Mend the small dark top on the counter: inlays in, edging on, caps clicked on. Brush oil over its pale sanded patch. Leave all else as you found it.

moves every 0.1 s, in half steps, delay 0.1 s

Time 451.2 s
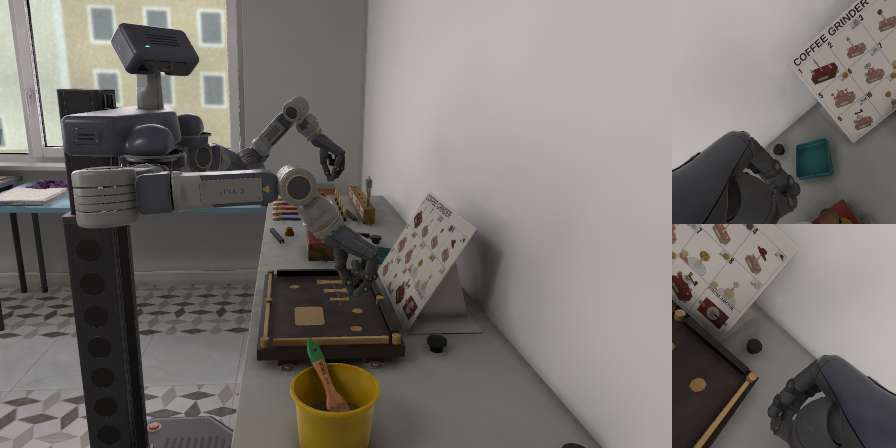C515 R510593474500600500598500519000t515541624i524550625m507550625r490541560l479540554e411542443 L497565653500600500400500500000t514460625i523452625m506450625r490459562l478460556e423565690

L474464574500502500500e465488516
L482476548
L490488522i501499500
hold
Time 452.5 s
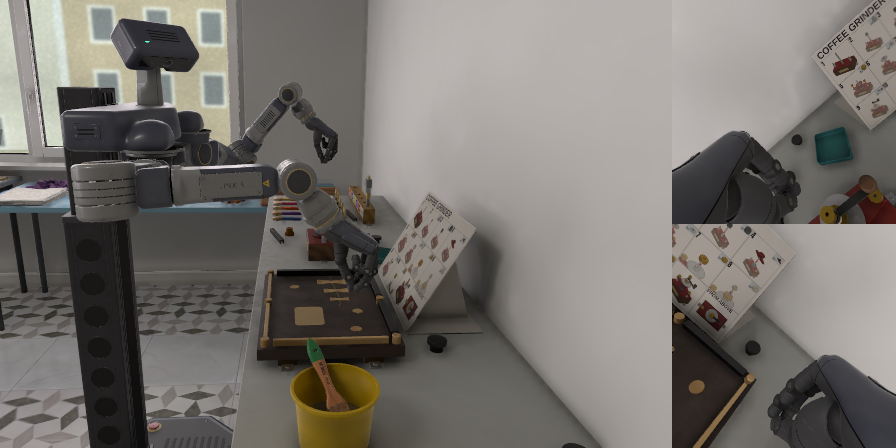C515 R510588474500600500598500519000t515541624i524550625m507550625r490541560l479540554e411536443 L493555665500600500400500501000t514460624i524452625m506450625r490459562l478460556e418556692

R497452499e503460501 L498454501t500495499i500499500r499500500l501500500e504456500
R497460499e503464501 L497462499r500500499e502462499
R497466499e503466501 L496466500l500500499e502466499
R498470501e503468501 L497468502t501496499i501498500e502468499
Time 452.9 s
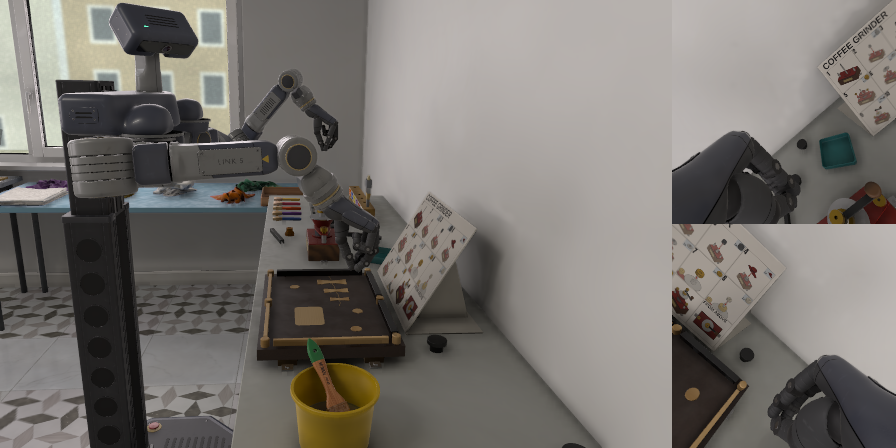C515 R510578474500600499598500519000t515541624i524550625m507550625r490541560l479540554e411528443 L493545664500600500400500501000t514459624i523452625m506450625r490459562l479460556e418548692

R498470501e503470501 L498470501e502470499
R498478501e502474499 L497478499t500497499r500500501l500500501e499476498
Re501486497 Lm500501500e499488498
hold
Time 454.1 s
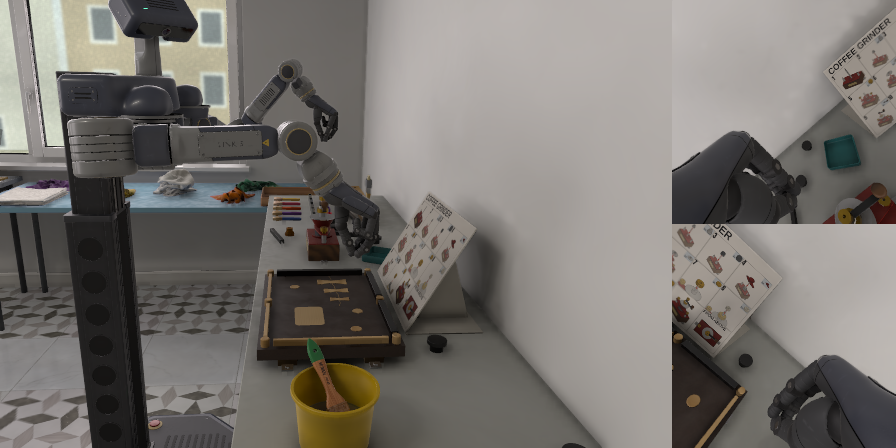C515 R510574477500600500598500519000t515541624i524550625m507550625r490541560l479540554e411523446 L493540668500600500400500501000t514460624i524452625m506450625r490459563l479460557e417543695

Lt501497499 B500543500
Lt501496498 B500550499
B500555499
Lt501495499i500499500m500502499r500500499l500500499 B500560500
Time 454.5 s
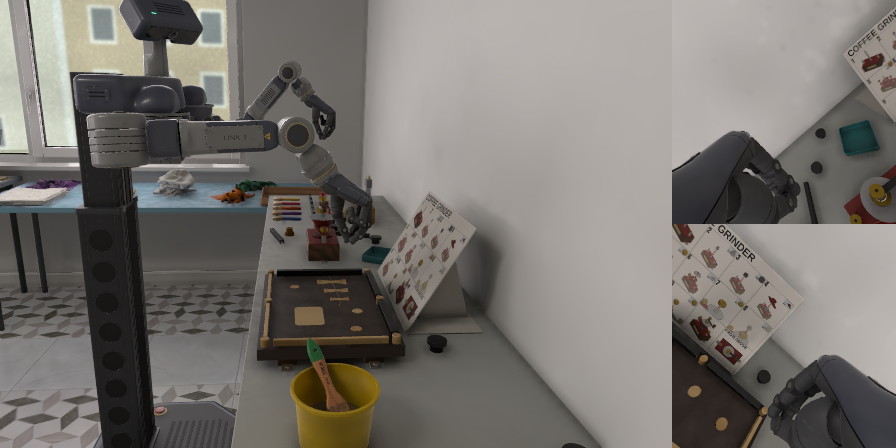C515 R508573501500600500598500519000t515541624i524550625m507550625r490541560l479540554e408523470 L490540692500600500400500501000t514460624i523452625m506450625r490459563l479460557e415543719

B500564500
Lr500500498l500500498 B500566500
Lt501496498m500501499 B500567500
R497498502 Li501498500r499500500 B500567500
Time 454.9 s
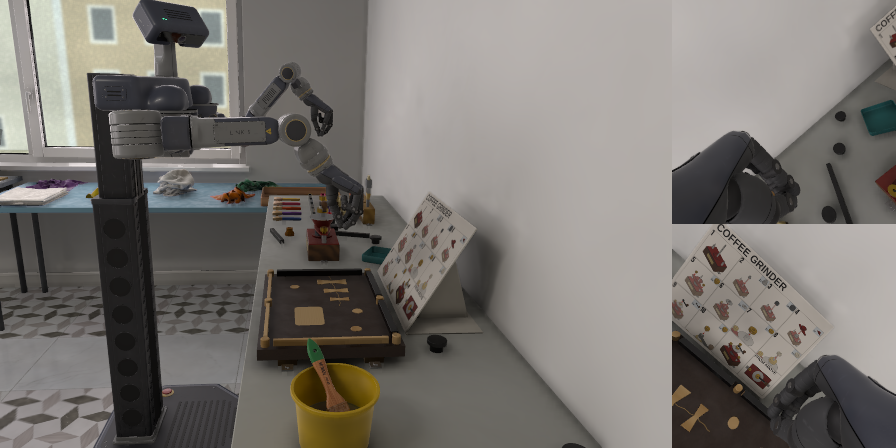C515 R505573526500600500598500519000t515541624i524550625m507550625r490541560l479540554e406523491 L488540717500600500400500501000t514459625i523452625m506450625r490459561l479460556e413543741

Ll500500501 B500565499
Ll500500501 B500562499
Lr500499499l501500500 B500557500
Ll501500499 B500552500
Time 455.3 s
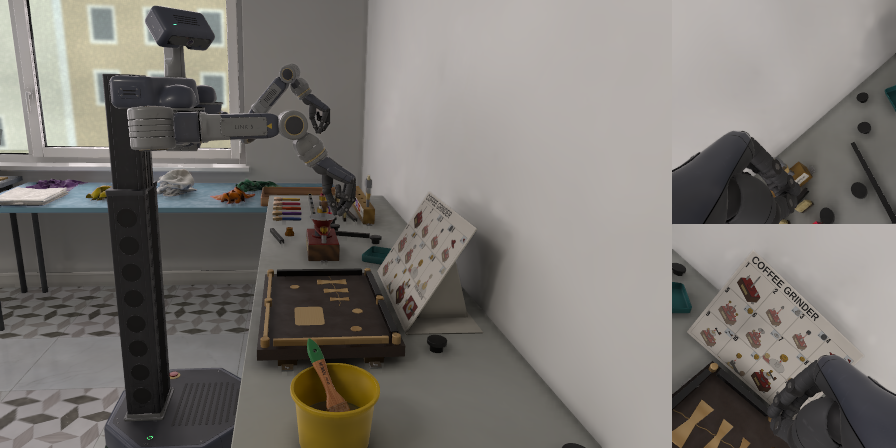C515 R502573558500600499598500519000t515541624i524550625m507550625r490541560l479540554e403523526 L485540748500600500400500501000t514460624i523452625m506450625r490459562l479460556e410543775

B500545500
B500538499
B500530500
B500521500
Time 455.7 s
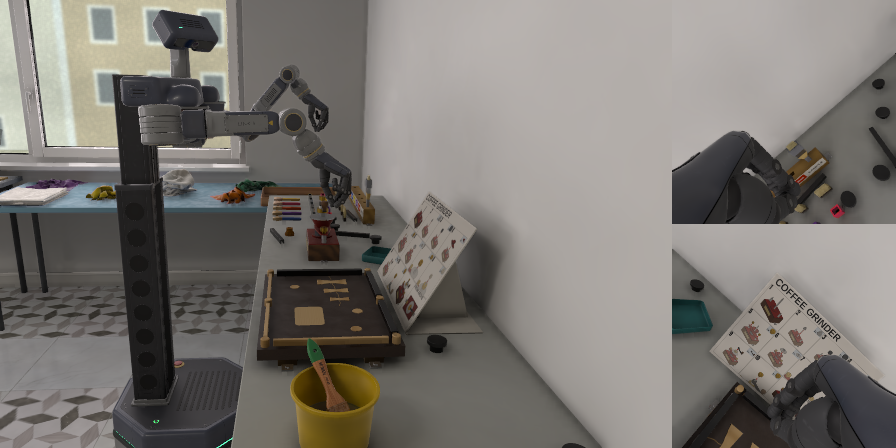C515 R501573574500600499598500519000t515541624i524550625m507550625r490541560l479540554e401523540 L484540764500600500400500501000t514460624i523452625m506450625r490459561l479460555e409543790

B500511500
hold
Lt500496499
hold
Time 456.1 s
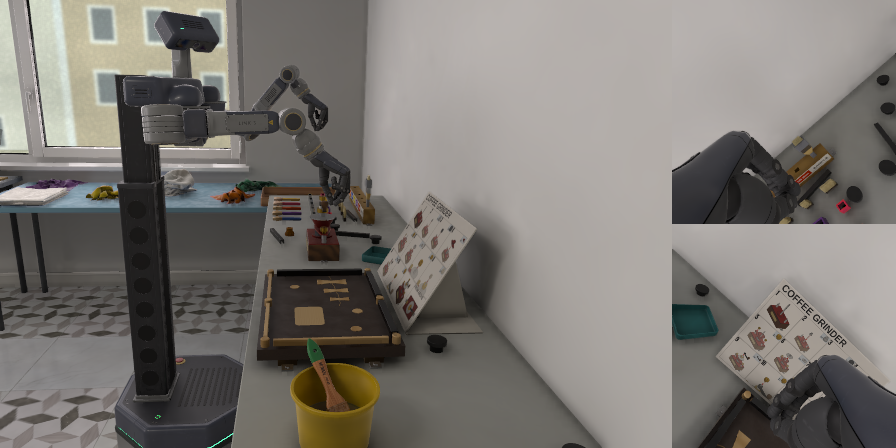C515 R500573577500600499598500519000t515541624i524550625m507550625r490541560l479540554e401523546 L483540768500600500400500501000t514460624i523452625m506450625r490459561l479460555e409543795

hold
hold
R495496524
R493498548500498500500t500499500i500503501m500503500r500500501l500500501
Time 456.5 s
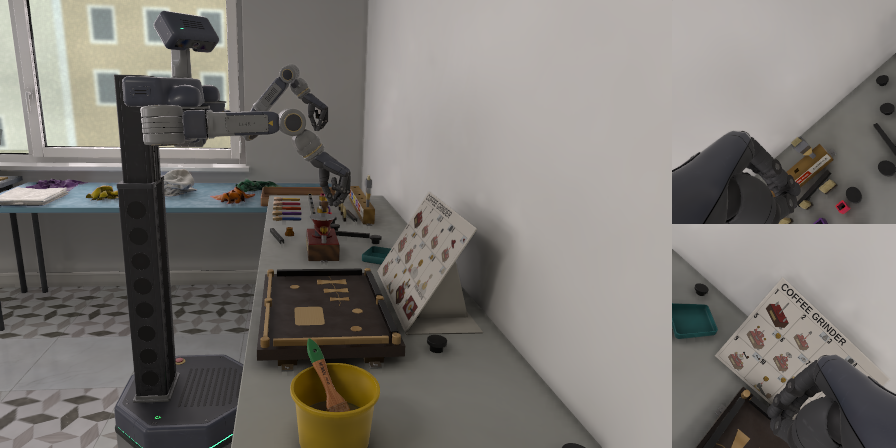C515 R500573577500600500598500519000t515541624i524550625m507550625r490541560l479540554e401523546 L483540768500600500400500501000t514460624i523452625m506450625r490459561l479460555e409543795

R492500577t500490500i501512501m500512500r500500502l500500503e526482505
R491498603500496500500t500483501i501516501m501519501l500500503e540474509
R489498623t500485500i500518500m500516500r500500502l500500503e555468514
R487498631500496500500t500491500i499510499r499500502e568470520
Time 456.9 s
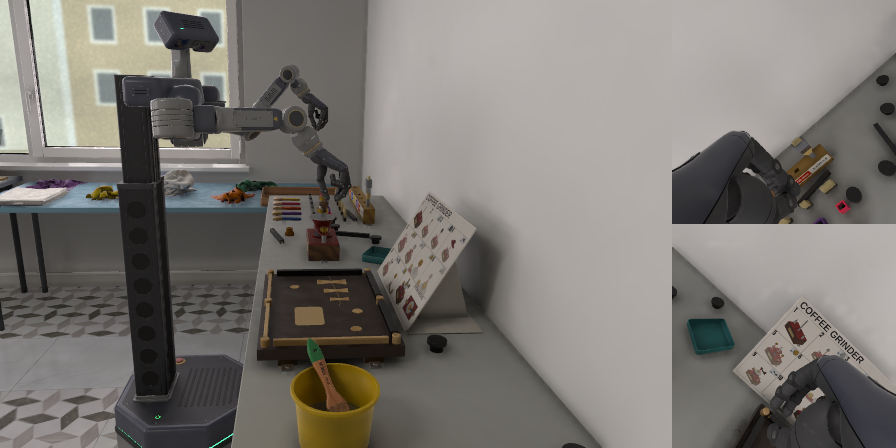C515 R499573596500600499598500521020t515529625i525563626m507565626r490541562l479540557e406519547 L483540768500600500400500501000t514460624i523452625m506450625r490459561l479460555e409543795

R484498635500494500500e581496524
R483498633r500500502l500499501e593510531
R477498630503496501500e598526540
R468498628503496501500e597520550
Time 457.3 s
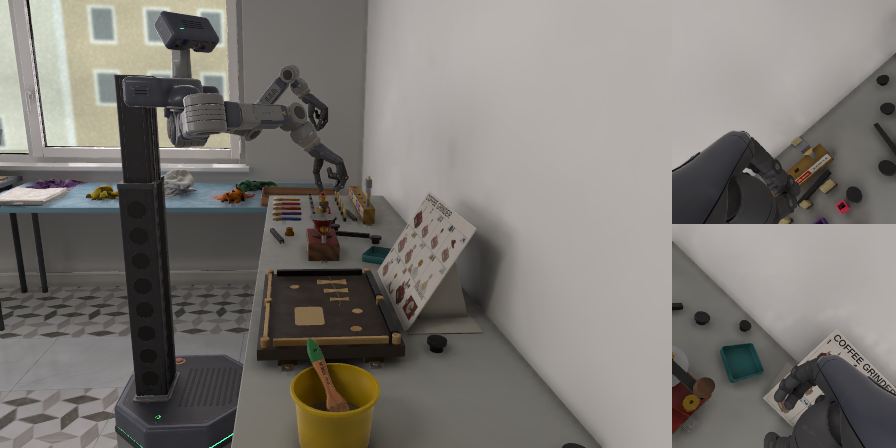C515 R496573626501600499597500524032t515523624i524570625m507570625r490541565l478539559e423517553 L483540768500600500400500501000t514460624i523452625m506450625r490459561l479460555e409543795

R456498623500496500500r500499501 Lt501495499
R444498621500496500500
R432498617501496502500e583484581
R425500609501496502500e576480590
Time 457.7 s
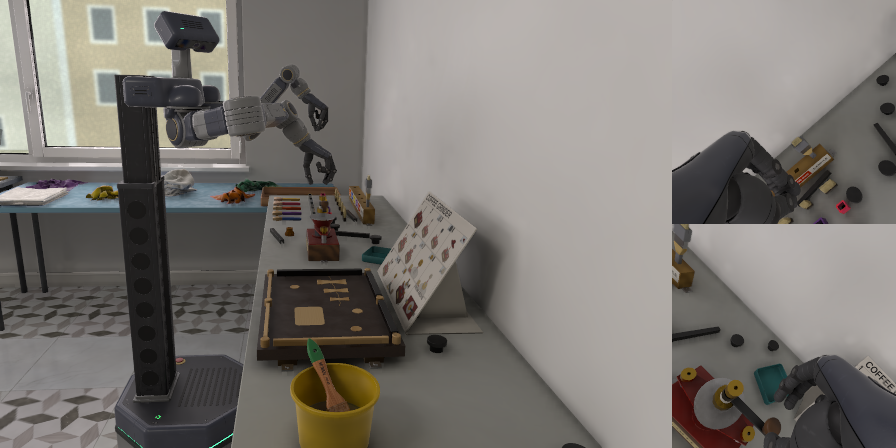C515 R487572653500600499596500527032t515523624i524570625m507570625r490540566l478539559e444518566 L483540768500600500400500501000t514459624i523452625m506450625r490459561l479460555e409543795

R421500607500496500500e574482605
R418500606500496500500e568484620
R417502604501496502500e557488632
R417506604501496502500e544494639
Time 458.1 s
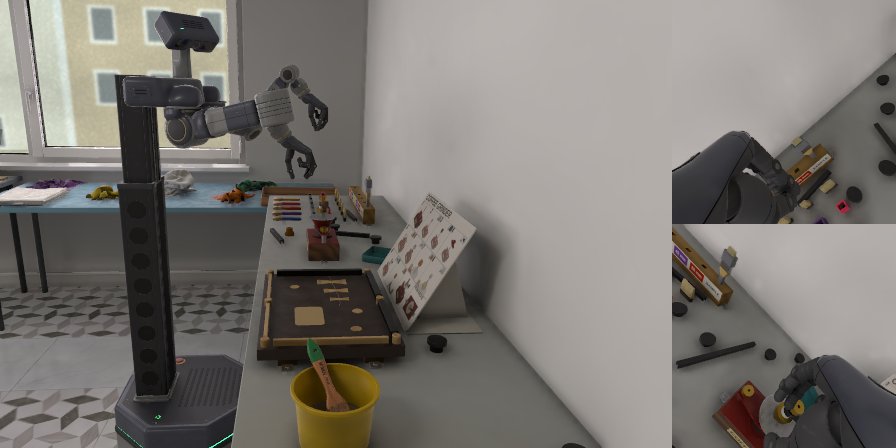C515 R470573677500600499595500530032t515523624i524570625m507570625r490540566l478539559e460514589 L483540768500600500400500501000t514459624i524452625m506450625r490459561l479460555e409543795

R420524601500496500500e532508646
R428548591500496500500e521524634
R445582567e509544611
R464612542501498502500e505560576 Lt500496499
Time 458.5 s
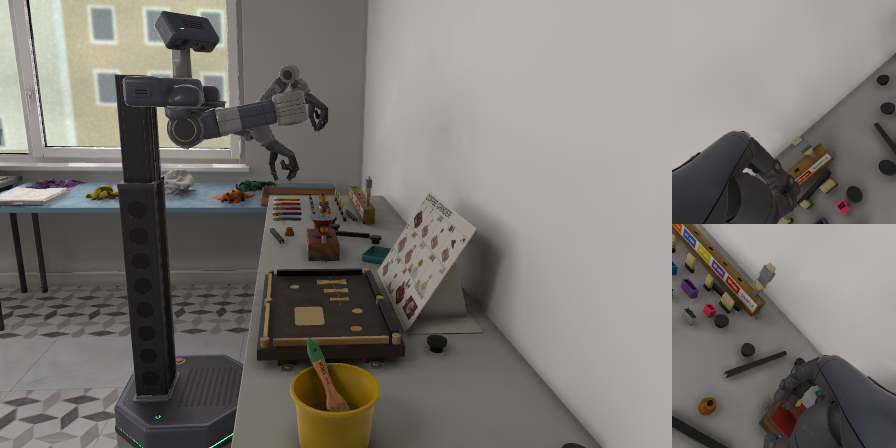C515 R454583700500600499595500533032t515523624i524570625m507570625r490540566l478539559e468518626 L483540768500600500400500501000t514459624i524452625m506450625r490459561l479460555e409543795

R482626517e503574545
R495628503e504576526
R498622497e497572518 Lt500497499
R496610498e495566515 Lr500500501
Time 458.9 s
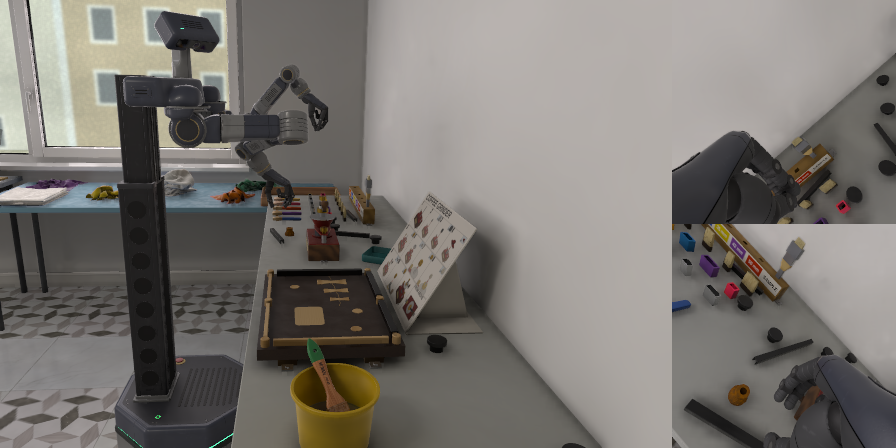C515 R452608703500600499594500533032t515523624i524570625m507570625r490540566l478539559e468530633 L483540768500600500400500501000t514459624i524452625m506450625r490459561l479460555e409543795

R496582498e494548510 Ll500500501
R499552498e496532505
R499524498e498516501 Lt500496499
Re500504500
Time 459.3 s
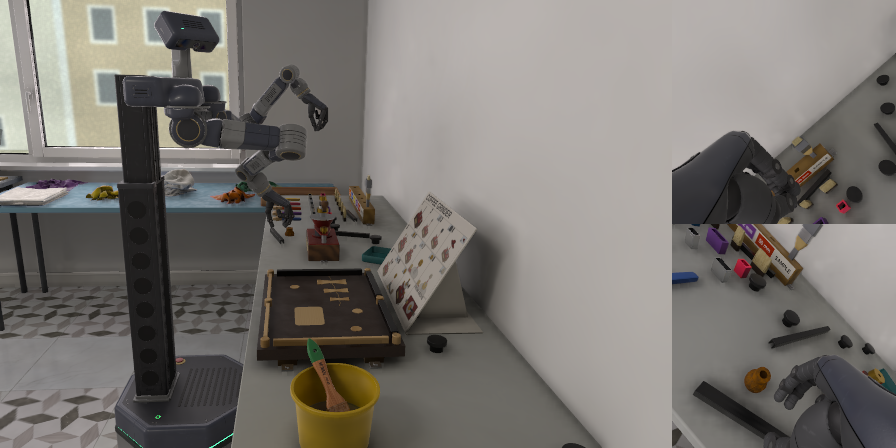C515 R452624703500600499594500534032t515523624i524570625m507570625r490540566l478539559e467541635 L483540768500600500400500501000t514460624i524452625m506450625r490459562l479460556e409543795

Ll500500499
hold
Lm500501500l501500500
hold
R500498496
Ll500500501
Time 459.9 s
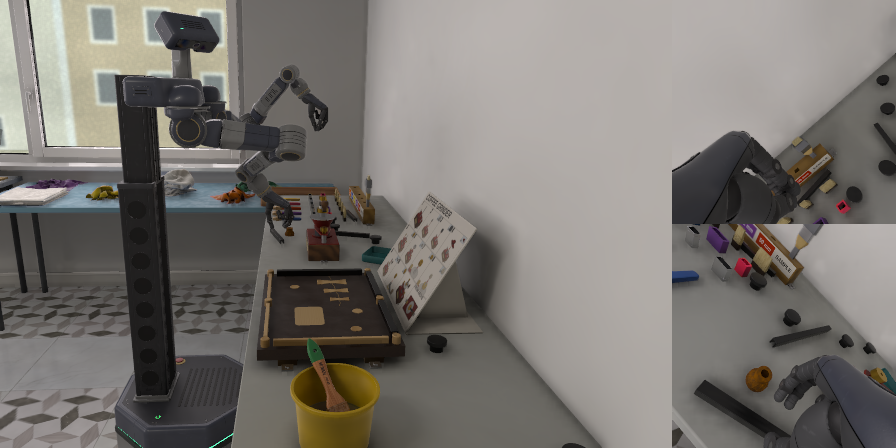C515 R451624703500600500594500534032t515523624i524570625m507570625r490540566l478539559e467541636 L483540768500600500400500501000t514459624i524452625m506450625r490459562l479460556e409543795

Lt501497499r500501501
hold
hold
hold
hold
hold
hold
hold
hold
Lr500500499
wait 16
Lt500496499
hold
hold
hold
Lt501497499r500500501
hold
hold
hold
Lt500496499
hold
Lr500499499
hold
Lt501497499r499500500
Lr500500501
hold
Lt501496499
hold
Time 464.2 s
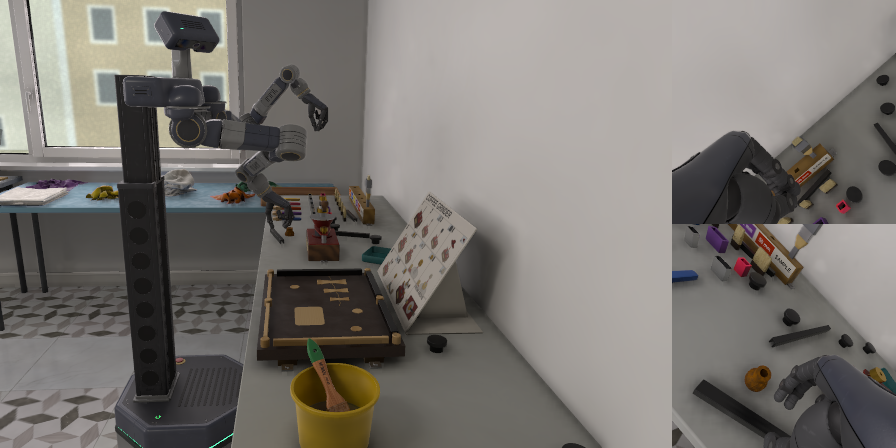C515 R452624702500600500594500534032t515523624i524570625m507570625r490540566l478539559e467541635 L483540768500600500400500501000t514459624i524452625m506450625r490459562l479460557e409543795

Lr500500499
hold
hold
hold
Lr500500501
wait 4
R497512499
R496526500502500499500
R496532500
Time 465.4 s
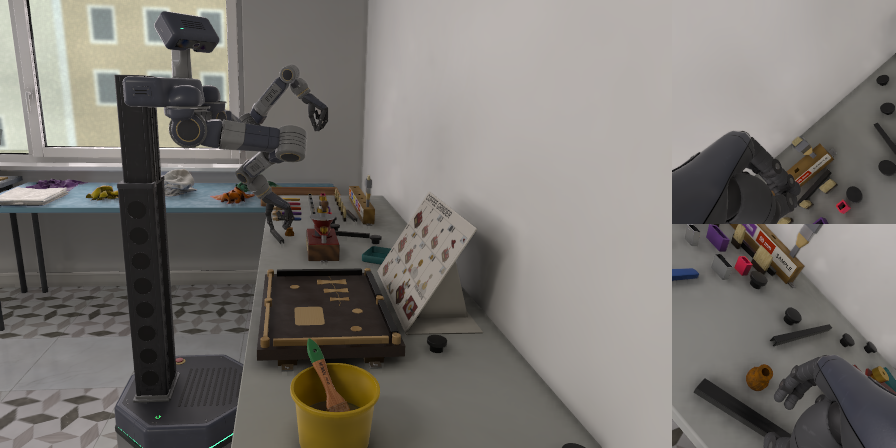C515 R451626702500600500594500534032t515523624i524570625m507570625r490540566l478539559e467542635 L483540768500600500400500501000t514459624i524452625m506450625r490459563l479460557e409543795

R496532500t500504500i500497500m500496500e494516510
R497528499t500505500i500496500 Li500499500
R497524499t500505500i500496500m500495500
R499514498t500504500i500496500m500495500
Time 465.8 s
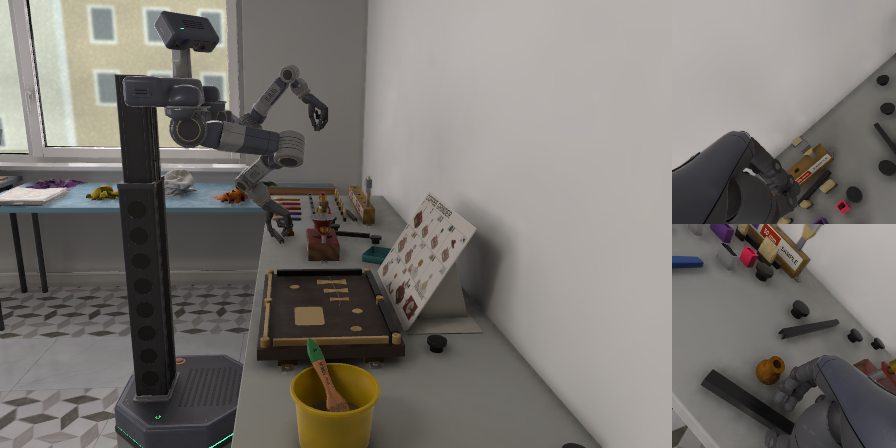C515 R451633703500600500594500534025t515527624i524567625m507567625r490540566l478539559e466546637 L483540768500600500400500501000t514459624i523452625m506450625r490459563l479460557e409543795

Rt500504500i500496500m500495500
Rt500504500i500496500m500495500
Rt500504500i500496500m500495500
Rt500504500i500496500m500495500
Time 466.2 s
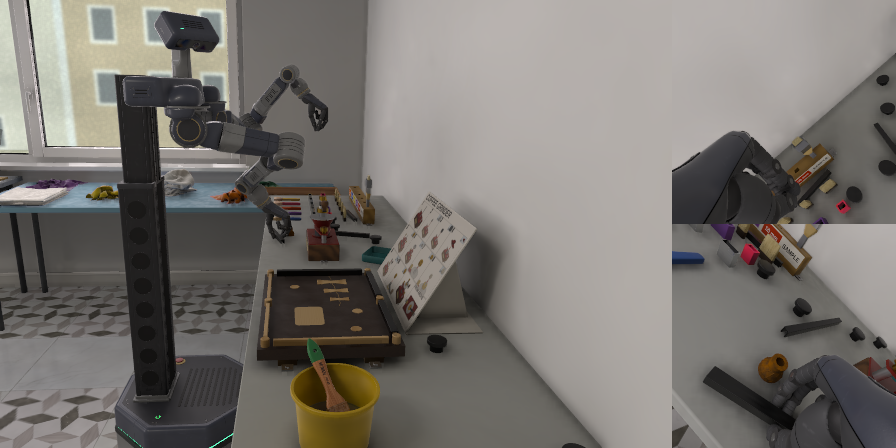C515 R451634703500600500594500534015t515532624i524562625m507560625r490540566l478539559e465547637 L483540768500600500400500501000t514459624i523452625m506450625r490459563l479460557e409543795

Rt500499500i500496500m499500500
Ri500496500
Rt500506499i500499500m500497499 Li501498500
Rt501515496i499497499m500493498r500500498l501500498
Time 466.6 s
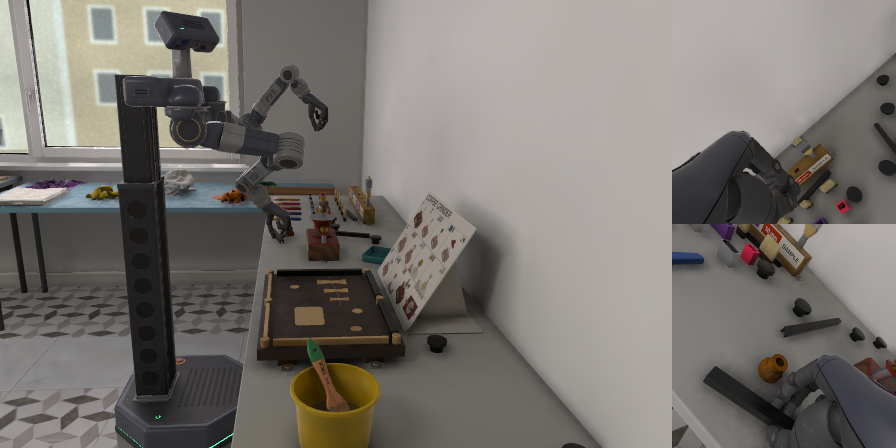C515 R451634703500600500594500534014t515530625i524558626m506560625r490540566l478539559e465547637 L483540768500600500400500501000t514459624i523452625m506450625r490459563l479460557e409543795

Rt502522493i498494497m500490496r500500497 Lt500497498
Rt502522492i498491496m499489495r500500497l501501497
Rr500500497
R499496498t501520493r500500497l501501498 Lt501495499m500502499r500500499
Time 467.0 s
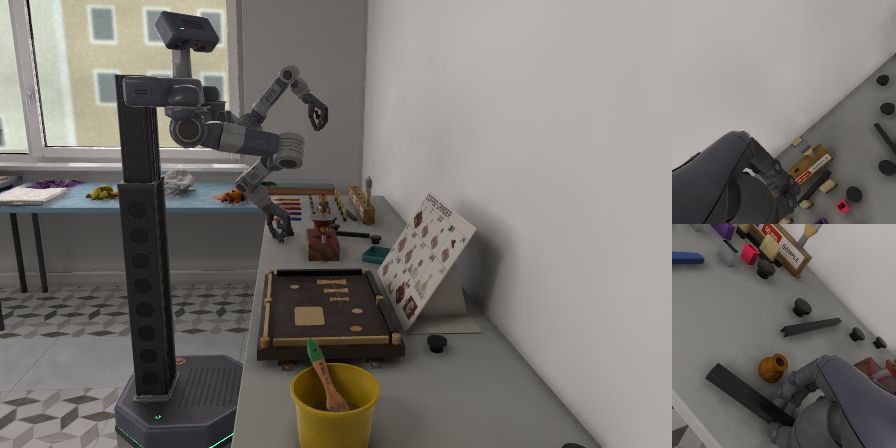C515 R451634703500600500594500534010t516534624i523559625m506558626r490540562l479540556e465547637 L483540768500600500400500501000t514460624i524452625m506450625r490459563l479460557e409543795

R499478498r500500497l500500498 Li500498500r500500498l500500499
R499454498r500500497l500500498
R499422498e510454489 Ll500500499
R499394498r500501498l500501498e512434486
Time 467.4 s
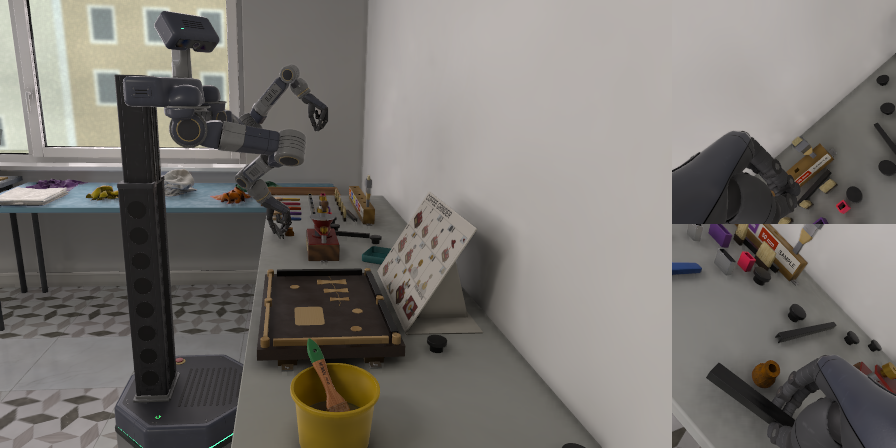C515 R451625703500600500594500533010t516534624i523559625m506558626r490540559l479540554e467542636 L483540768500600500400500501000t514459624i523452625m506450625r490459561l478460556e409543795

R498376497e510424482
R498370497e507424480 Le500500500
R499366498r499501498l500501499e501424478
R499366498e497426479
